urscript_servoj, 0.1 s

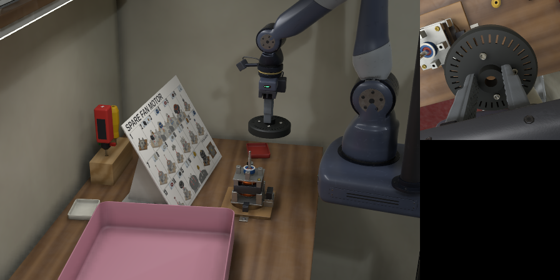R joints 1 12 119 -1 49 -9, 343 -5 224, 0 -1 -100, 14 -99 1, 31. Torso joints 572. Base. Camera -75 1651 912, 31 -86 -41, -94 -34 0
servoj([0.0126, 0.2123, 2.0692, -0.0092, 0.8593, -0.1519])
rq_move(183)
set_torso([0.572])
set_base([0.000, 0.000, 0.0000])

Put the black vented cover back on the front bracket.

servoj([-0.1540, 0.2461, 2.0286, 0.0063, 0.8661, 0.0046])
rq_move(251)
